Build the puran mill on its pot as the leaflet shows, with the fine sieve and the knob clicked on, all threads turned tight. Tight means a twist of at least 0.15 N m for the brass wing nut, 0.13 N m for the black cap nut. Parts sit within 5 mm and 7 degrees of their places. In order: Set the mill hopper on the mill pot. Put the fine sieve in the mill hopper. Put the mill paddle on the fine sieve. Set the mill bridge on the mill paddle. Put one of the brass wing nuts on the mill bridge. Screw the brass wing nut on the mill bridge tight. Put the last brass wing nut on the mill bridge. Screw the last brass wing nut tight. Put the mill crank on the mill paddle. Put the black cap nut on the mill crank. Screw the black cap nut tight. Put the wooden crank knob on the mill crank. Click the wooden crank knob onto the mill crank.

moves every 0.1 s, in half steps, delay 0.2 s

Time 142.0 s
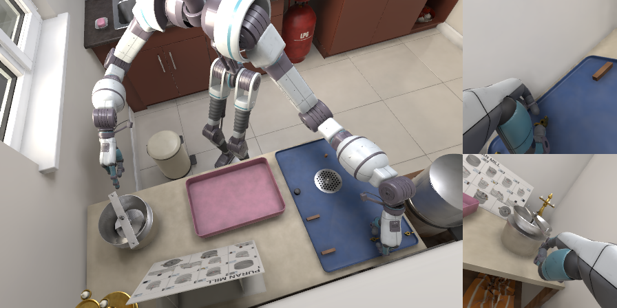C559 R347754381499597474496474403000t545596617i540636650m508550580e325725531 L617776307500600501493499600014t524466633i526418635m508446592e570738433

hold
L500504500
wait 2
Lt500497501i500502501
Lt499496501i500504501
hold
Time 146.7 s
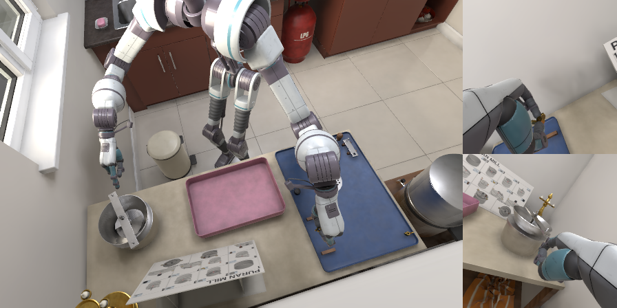C559 R347754381498597474496474403000t545596617i540636650m508550580e326725531 L547722305501600499464501593002t525458633i527428635m509444579e557740416

L381484497500488500500
L383486499500490500500
L387486497500490500500
L412492499501492501500
L441496499501494501500
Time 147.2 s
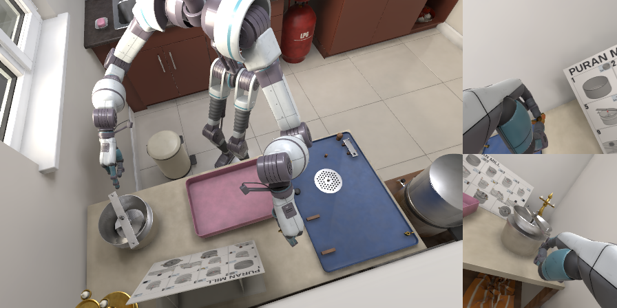C559 R347754381498597474496474403000t545596617i540636650m508550580e326725531 L515718304501600499454501589002t525458633i527428635m509444579e544740404

L459498500500496500500
L462496499499496501500t500495498i501505498
L460496498t500497499i501504499e436516489
L456496500500496500500i501503499m500501502e367536497
L438496499500494500500m500501503e319540501
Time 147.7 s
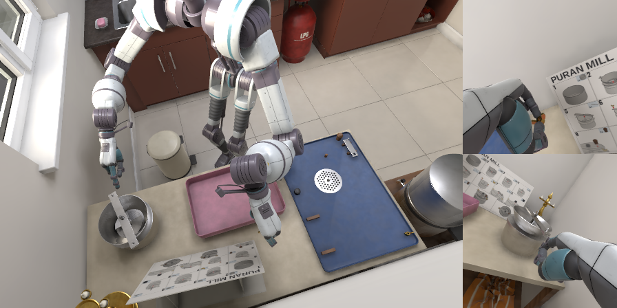C559 R347754381498597474496474403000t545596617i540636650m508550580e326725531 L504717303500600499450501587002t524459634i527429636m509444579e534741399

L419494500500492500500t500496498i500504498e325524501
L407494499500492497500t500495498m500500501e353506498
L398494500500490497500i501505497m500500499e368496499
L388496498500488497500t501494497m500499498e374490502
L380498499499488499500t501495498m500499498e383486504
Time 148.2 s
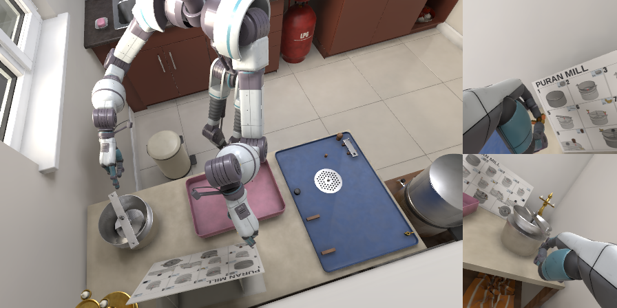C559 R347754381499597474496474403000t545596617i540636650m508550580e325725531 L485716303500600499445501583002t524458634i527429636m509445581e494746398

L377498499499488499500e394482504
L380498499500488500500m500500499e404478505
L383498499500488500500t501494497e410474505
L383500499499488499500i501506497e414472506
L381502500499488499500e418472508
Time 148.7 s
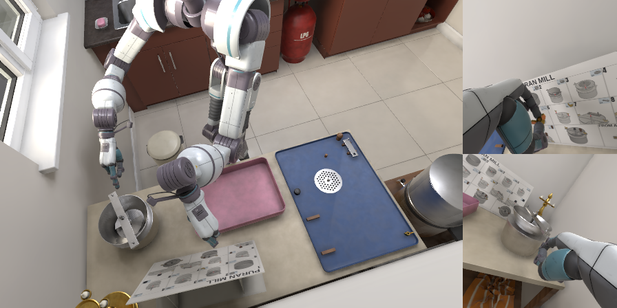C559 R347754381498597474496474403000t545596617i540636650m508550580e325725531 L455716302501600499436501577002t524459634i527429635m509444579e467741399

L380504499499490499500e421468508
L381506497500490500500e424464507
L383510499500488500500e429462507
L383512499499488501500e434462506
L383516499499488501500e439462503
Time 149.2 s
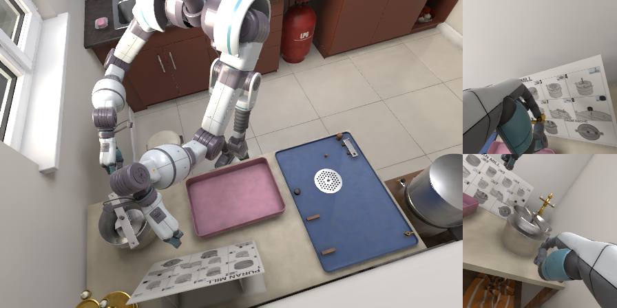C559 R347754381499597474496474403000t545596617i540636650m508550580e325725531 L425718301502600499428502569002t524459634i527429635m509444579e448732401

L384522500499488501500e445460500
L385528498499490501500e450460497
L394538498499490501500e463464492
L415556499500492500500e487478485
L441562499499494501500e507492481
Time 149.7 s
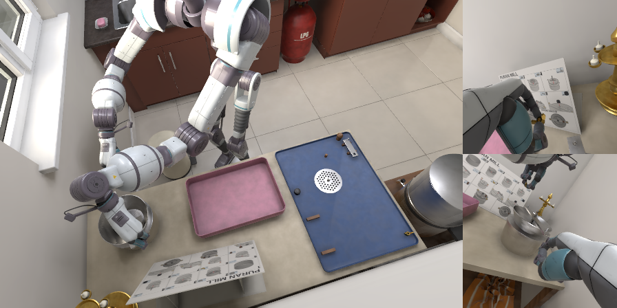C559 R347754381499597474496474403000t545596617i540636650m508550580e326725531 L394725301503600499421502561002t524459634i527429635m509444579e434722400

L473554496e519504485
L494536497e521510490
L503516500
Lt501494498i500505498
Lt501496499i500503499
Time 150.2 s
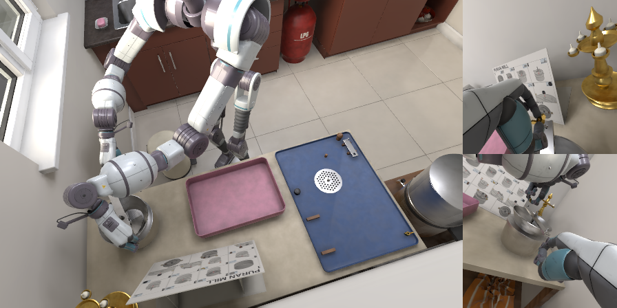C559 R347754380499597474496474403000t545596617i540636650m508550580e325725531 L389735300502600499419503559002t524459634i527429635m509444579e437722397

Lt501497499m500501502
Lm500501503
L501502501501500501500m500501503
L501506501m500500503
L500510503503500500500
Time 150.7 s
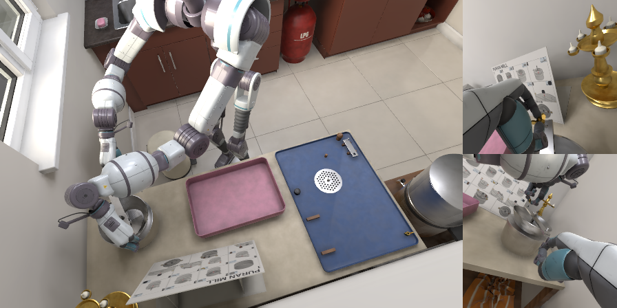C559 R347754381499597474496474403000t545596617i540636650m508550580e325725531 L389735300502600499420502559002t525458634i527429636m509445582e437722397

L500512503503500500500
L500512503
L501512501e510506496
L501512501e513506493
L501514499e513504493
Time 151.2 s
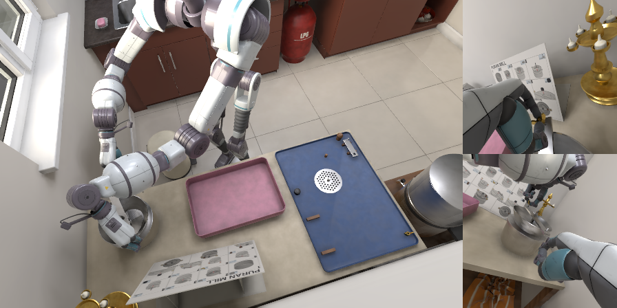C559 R347754381499597474496474403000t545596617i540636650m508550580e325725531 L389738301501600500420501559002t525458634i527429636m509445583e438723397

L499514501e510504496
L500512500e510504496
L500510500e507504498
L500506500e504502498
L500506500i501503498e504500498
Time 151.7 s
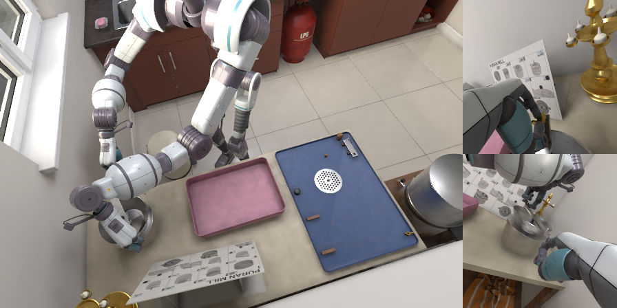C559 R347754381499597474496474403000t545596617i540636650m508550580e325725531 L389741301501600500420501559001t525458634i527429636m509445583e440724396

Lt500496499i501504498
Lt500496498m500500499
Lt500495498i501505498m500500497
hold
Lt500497499i500503499m500500499
Lt500499500i500501500m500500502
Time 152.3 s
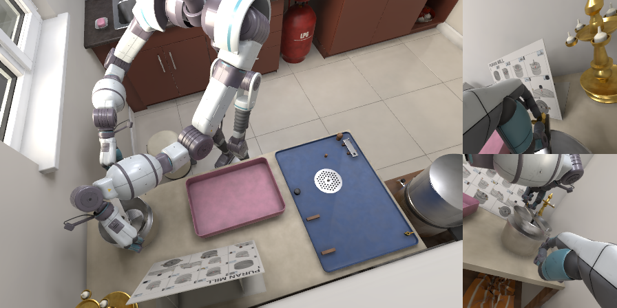C559 R347754381499597474496474403000t545596617i540636650m508550580e326725531 L389741301501600500420501559001t525458633i527429635m509445582e441724396

Lt500501500i500499500
hold
Lt500502500i500499500
Li500499500
L500498500500514500500e522510491
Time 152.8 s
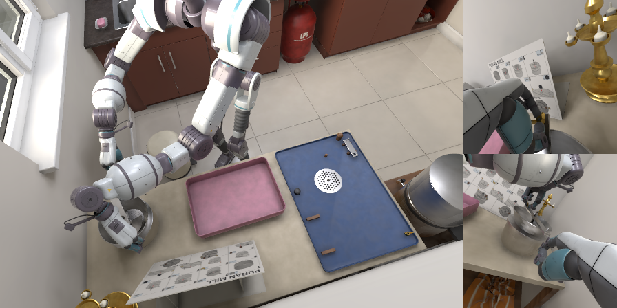C559 R347754381499597474496474403000t545596617i540636650m508550580e325725531 L389741301501600500420501559004t525460633i527427635m509445583e441724396

L500492500501550501500e566532483
L503490500501582501500e597550482
L504490498502606504500t500499500e611552487
L503496497503618503500e617546487
L501498496501624501500i500501499
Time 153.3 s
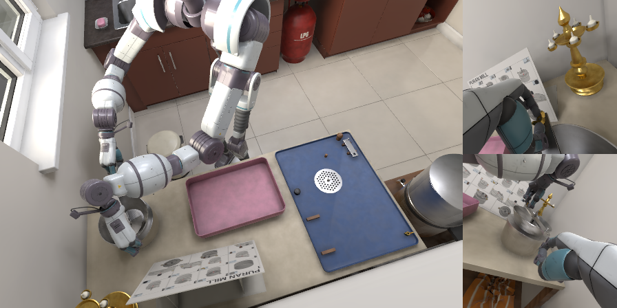C559 R347754381499597474496474403000t545596617i540636650m508550580e325725531 L389740301501600501457500590005t525460633i527425636m509445583e457732393

L497500497500626503500
L497500497502626504500t500499500i500503499
L497500497502626504500t500499500
L497500497503622503500i501504499
L497500497503616503500
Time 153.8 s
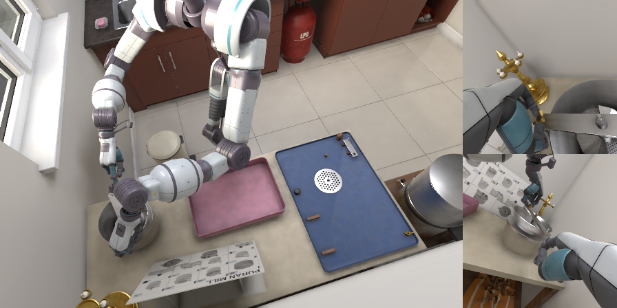C559 R347754381499597474496474404000t545596617i540636650m508550580e325725531 L389740300502600500560499580005t525460634i526424636m509445583e483734384

L497500497504614504500i501504498
L496500499504614504500t500499499
L497500500503616503500
L497498500503618500500i501503499
L497498500503618500500t500499500
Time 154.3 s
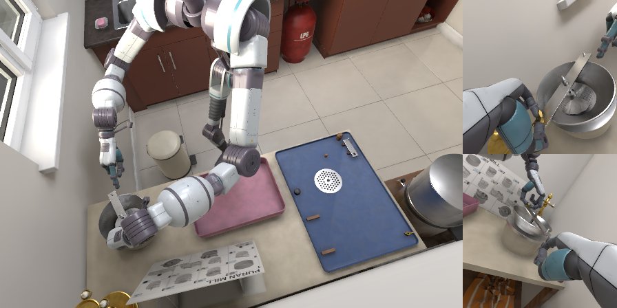C559 R347754381499597474496474403000t545596617i540636650m508550580e325725531 L387740300501600499600499492004t525459633i527426635m509445583e487719369

L497496500503620500500i500503499
L499494501503592500500
L501486499501512499500
L503482497501434499500
L507476496500394500500e577592538
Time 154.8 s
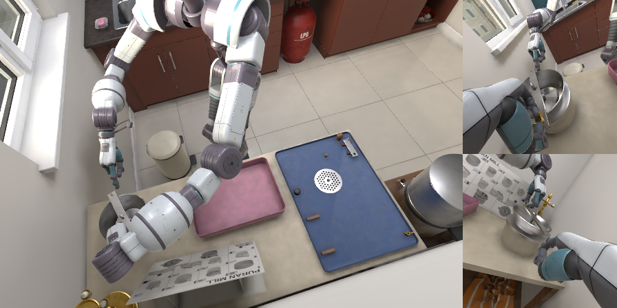C559 R346755380499597474496474403000t545596617i540636650m508550580e325725531 L386739300501600500573499432003t525459634i527427635m509445583e472700360

L506474497500386503500
L504480498500384503500i500498501m500500503
L500490500500384503500i499497501m500501506
L500494500497386503500t499500500i499497501m500500507e527570556
L501496501497386503500m500500506
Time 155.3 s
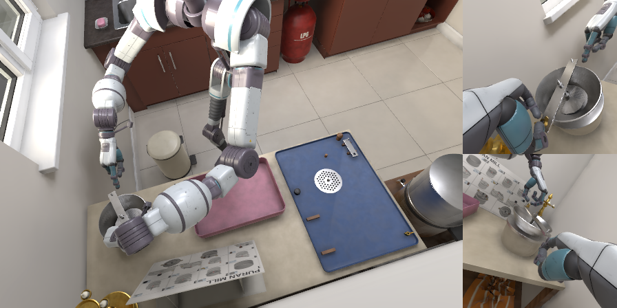C559 R347754381499597474496474403000t545596617i540636650m508550580e325725531 L388735300501600501599499513002t525458633i527427635m509445586e488721370

L503496503497384500500i500499500m500500503
L503496503497380500500m500500502
L500498503497376500500
L499498504496374499500m500500501
L497496506497374497500m500500501
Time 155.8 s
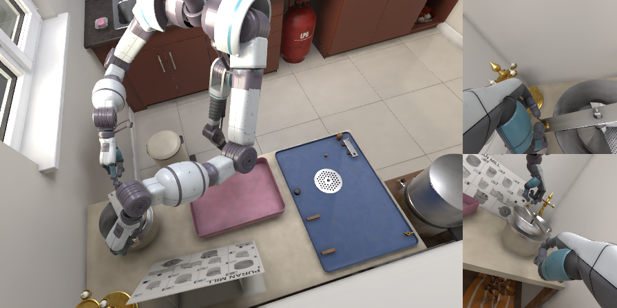C559 R347754381499597474496474403000t545596617i540636650m508550580e325725531 L389734300499600502541498591003t524459633i527425635m509446592e481732383

L499496504497374497500
L499496504497384497500
L499496504497406494500
L497494503498426496500e402464525
L497496500498436496500e384464549
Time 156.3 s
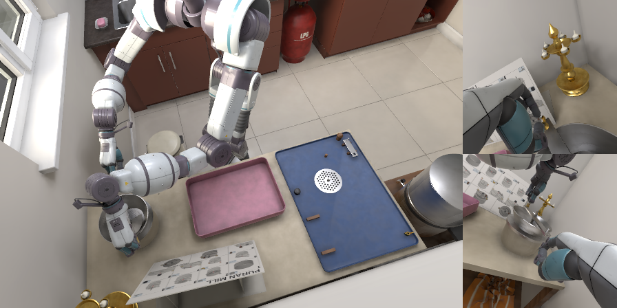C559 R347754381499597474496474403000t545596617i540636650m508550580e325725531 L389734301499600501440499580003t524459633i527425635m509446593e455728390

L496500504500448497500e391468556
L494498506498472496500
L499500504498490496500
hold
hold
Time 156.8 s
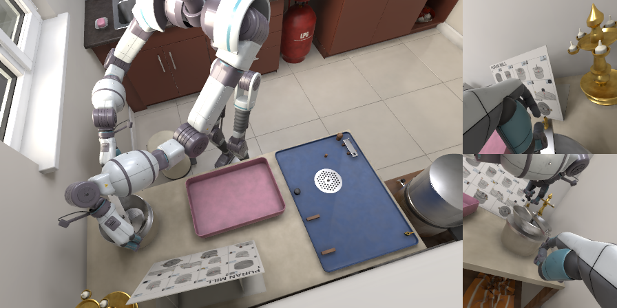C559 R346754381499597474496474403000t545596617i540636650m508550580e325725531 L388734302500600501420499560003t524459633i527425635m509446593e436723398

L502512504
L504522510
L504528507e517518505
L503524503500506500500e530516492
L503524497500536500500e576532473
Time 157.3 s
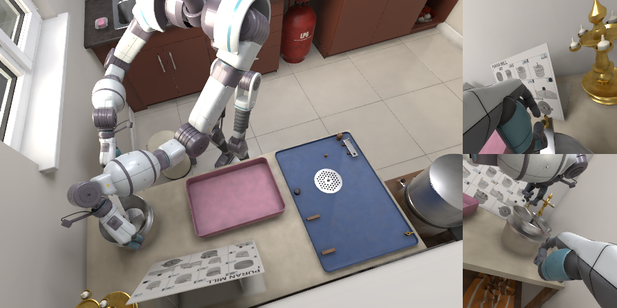C559 R347754381499597474496474403000t545596617i540636650m508550580e325725531 L389737303500600500420500559002t525457632i527425635m509446593e437724399

L506522494501570499500e607550472
L507520493503596500500t500505504e618558480
L504520493503612500500t501506505e619554489
L503520491503622500500t501507507e623544484
L500520492503626500500t501507507e621528475
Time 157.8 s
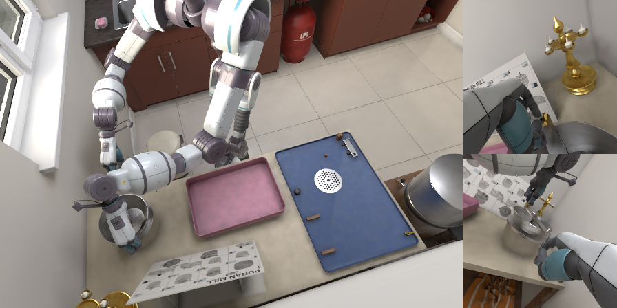C559 R347754381499597474496474404000t545596617i540636650m508550580e326725531 L389737302501600500468500595000t523455629i527425635m509446593e460733393

L500522492503626503500t501508508e614510465
L498522490503626503500e601494458
L497522492503624503500
L496524493504620501500t501505505i500501500
L494524494504616501500t501502503i500503499m500500498
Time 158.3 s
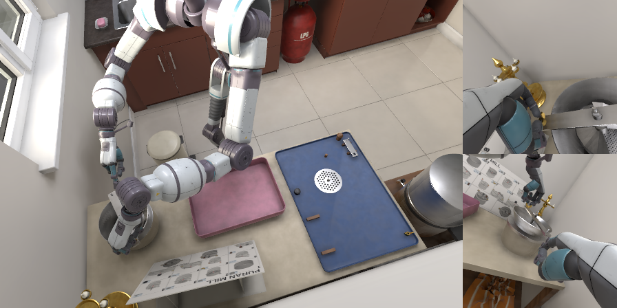C559 R347754381499597474496474404000t545596617i540636650m508550580e326725531 L389737301502600499576499564000t523456630i527425635m509446593e485733383

L494526494506614503500m500501496
L493524496506614503500t502501503e476436447
L493522499504616501500i501503499m500500496e451424447
L492520500504618498500t503501504m500500496e431410448
L492520503504618498500t503501504m500500496
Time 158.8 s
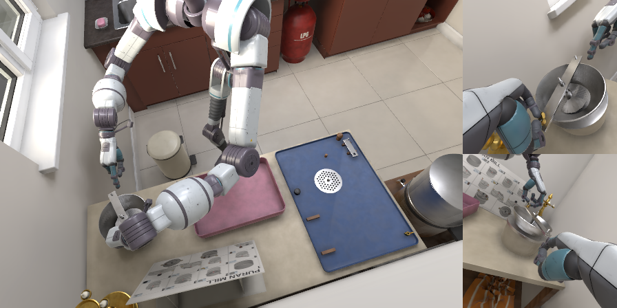C559 R347754381498597474496474403000t545596617i540636650m508550580e326725531 L388737300500600499598500480000t522455627i527427635m509446588e484717367

L493518504503614497500m500500496
L496512504503552497500t503502505i499500500m500500496
L499504501503468497500t502503505i499499500m500499497
L506498500503406500500t502504505i499496501m500500508
L510490498501388501500m500500508
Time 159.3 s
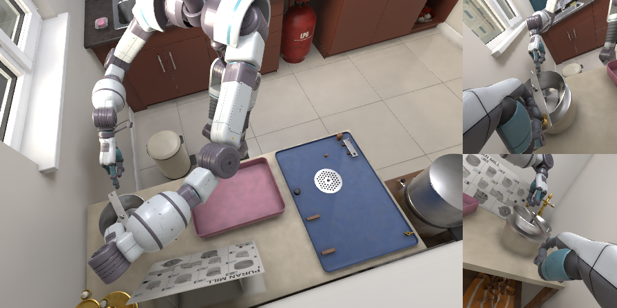C559 R346755381499597474496474403000t545596617i540636650m508550580e325725531 L386737300500600500573499431000t523454628i527429634m509446582e472701360

L507486498500384503500t502506505m500499508
L503484500497386503500t500502502m500500503e556582554
L501492501497386503500m500500503e535576559
L503496503499386501500t500499500e513568559
L504496501499384501500
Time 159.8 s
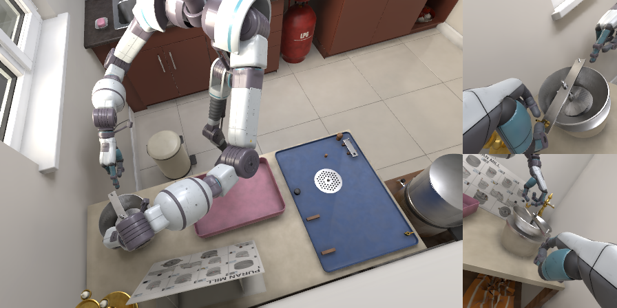C559 R347754381499597474496474403000t545596617i540636650m508550580e325725531 L388734300501600501595499532004t524459634i527425635m509446592e488723372

L503500503497382500500
L503500503497378500500
L500500506497374500500
L499500504496374499500
L497498506496374496500
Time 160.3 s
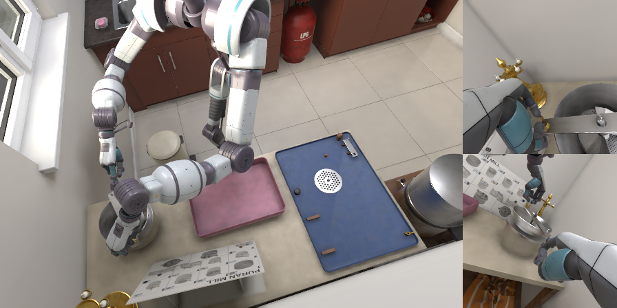C559 R347754380499597474496474403000t545596617i540636650m508550580e325725531 L389734300499600502530498595003t525458634i527425635m509446593e478733385

L499498504496376496500
L497498506497396497500
L499500504498420496500
L500496500498434496500e409464526
L500496500498440496500e388462551
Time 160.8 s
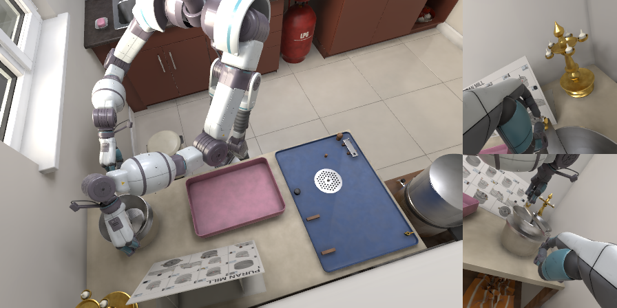C559 R347754381499597474496474403000t545596617i540636650m508550580e325725531 L389734301498600501441499581003t525458634i527425635m509446593e452728391

L496500504500458497500e411470547
L496502507
hold
hold
hold
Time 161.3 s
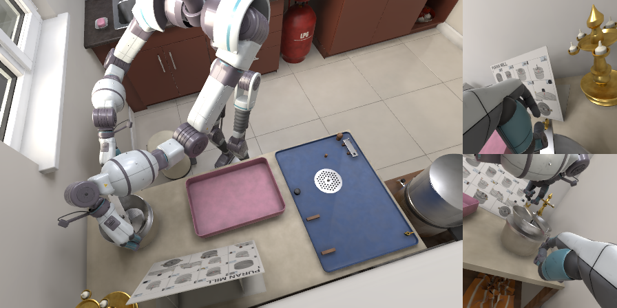C559 R347754381499597474496474403000t545596617i540636650m508550580e325725531 L388734302500600500420500560003t525458634i527425635m509446593e436722398

hold
hold
L497502500
hold
hold
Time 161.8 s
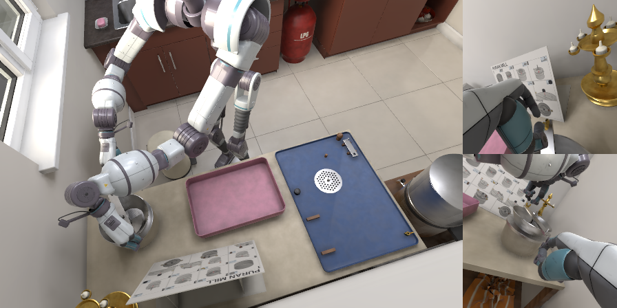C559 R347754381499597474496474403000t545596617i540636650m508550580e325725531 L388734302500600500420500560003t525458634i527425635m509446593e436722398

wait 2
L503512506500498500500
L506524511
L507532510e518518504
L503526503500506500500e531518491
L501514496500538500500e574530469
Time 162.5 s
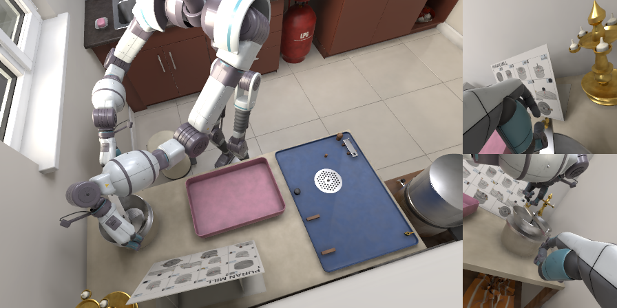C559 R347754381499597474496474403000t545596617i540636650m508550580e325725531 L389737303500600500419500559003t525458634i527425635m509446593e438725400

L501508496500572500500e603544468
L504504496503596500500e615552477
L503502497501612501500
L501500496501622501500
L498500493501626501500e618522472
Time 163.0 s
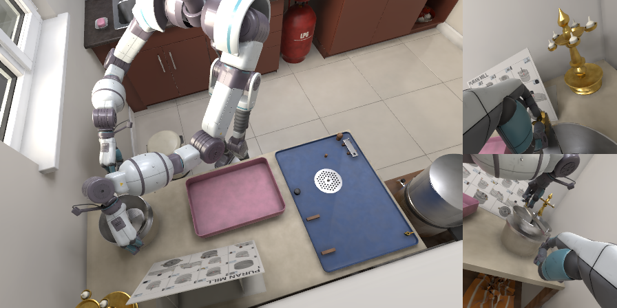C559 R347754380499597474496474403000t545596617i540636650m508550580e325725531 L389740302501600500459500591003t525458634i527425635m509446593e460734394

L498500493503626503500t499500499i500501500
L498502493503626503500
L497502494503624503500i500502500
L496500496502618504500
L496500496504616504500
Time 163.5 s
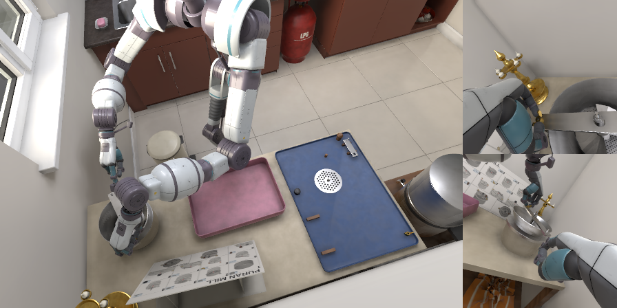C559 R347754381499597474496474403000t545596617i540636650m508550580e325725531 L389740301503600500569498572003t524458633i526424635m509446593e485734383

L496500496504614504500
L496498496503614503500e475428440
L496498499504616501500
L494498500503618500500
L494498500503618500500t500500501
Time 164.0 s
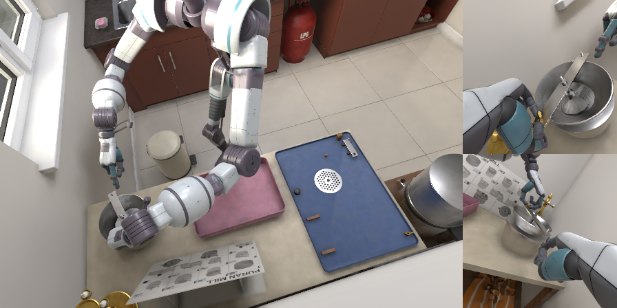C559 R347754381499597474496474403000t545596617i540636650m508550580e325725531 L388740300501600499600499491003t524459633i526425636m509446593e484717368

L497496500503614500500
L499490499503552500500
L499482499501466499500i500502499
L504480498500406500500i500501499
L506474497499388501500i500499500
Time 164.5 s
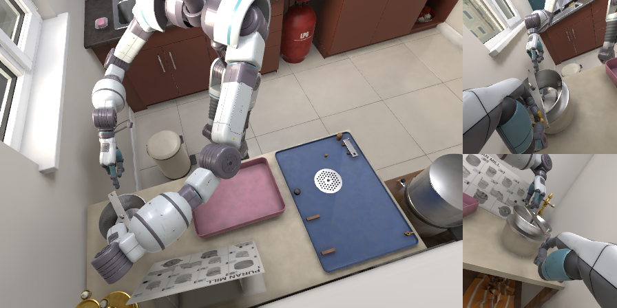C559 R346755380499597474496474403000t545596617i540636650m508550580e325725531 L386740300500600500568500426003t524459634i527425636m509446593e473702361

L506476497500386503500t500500499e568588548
L501484499500386503500e551582554
L500494500497386503500e534576557
L501496501497386503500
L503496503497386503500
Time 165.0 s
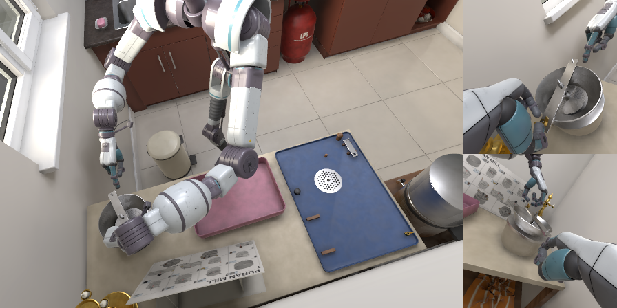C559 R347754381499597474496474403000t545596617i540636650m508550580e325725531 L388735300501600501599499513003t524459633i527425635m509446593e488723372

L502498504497382500500
L500498503496378499500
L499498504496376499500
L499496504497376497500
L497496506497374497500
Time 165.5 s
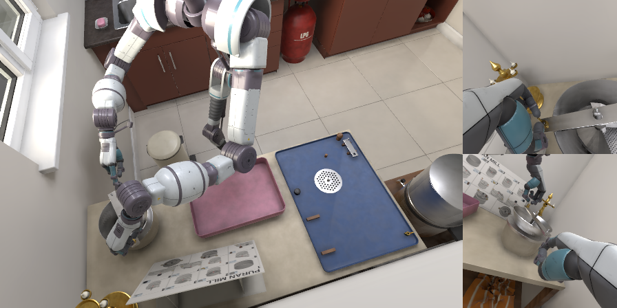C559 R347754381499597474496474403000t545596617i540636650m508550580e326725531 L389735300499600501530499595003t524459633i527425635m509446593e478733385

L497496506497376497500
L497498506498396496500
L497496503498420496500
L499496501498434496500e407464528
L499496501498440496500e388464551
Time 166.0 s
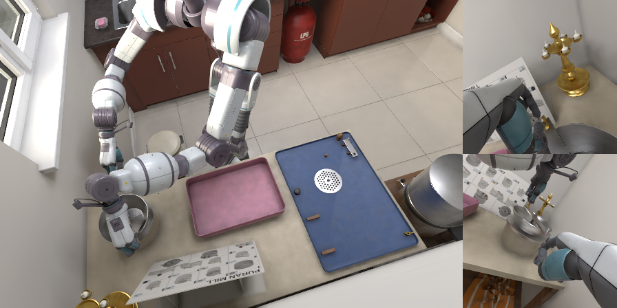C559 R347754381499597474496474403000t545596617i540636650m508550580e325725531 L389735301498600501445498583003t524459633i527425635m509446593e452728391

L494500506500460497500e408472547
L493500507498482496500
hold
L501498499500500497500
hold
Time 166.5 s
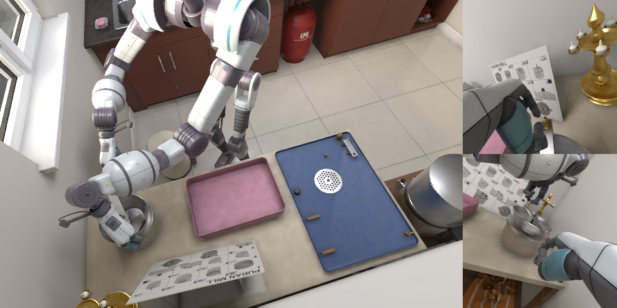C559 R346754381499597474496474403000t545596617i540636650m508550580e325725531 L388735302499600500419500559004t524459633i527425635m509446593e436723399

L500504503
L503516508
L504524510e514516505
L506528506e518514498
L503522500500514500500e539518485
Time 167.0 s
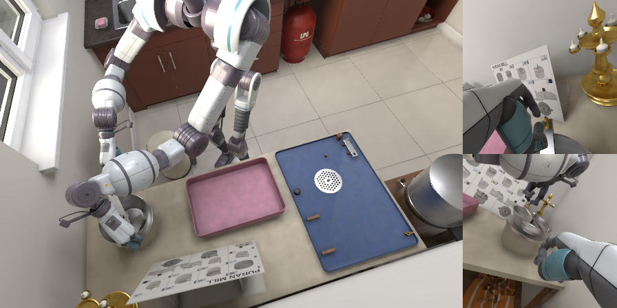C559 R347754381499597474496474403000t545596617i540636650m508550580e325725531 L389736302500600500420500559004t524459633i527425635m509446593e437724399

L503512494500548500500e583534468
L503506494501578501500t500499500e607548469
L504504496503602500500
L503500494501616501500
L501500493501624501500e621532477
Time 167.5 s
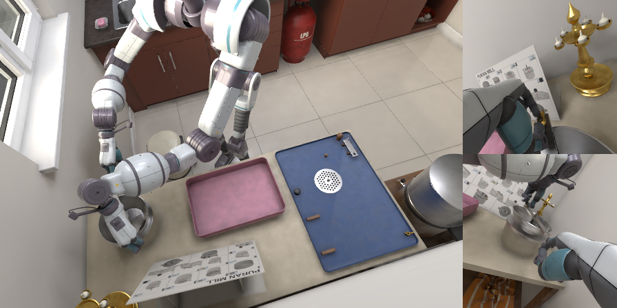C559 R347755381499597474496474403000t545596617i540636650m508550580e325725531 L389740302501600500446500584004t524459633i527425635m509446593e456733394

L501500493503626503500
L500502494503626503500i500501500
L497502494502626504500
L497500494502622504500
L497500494504618504500
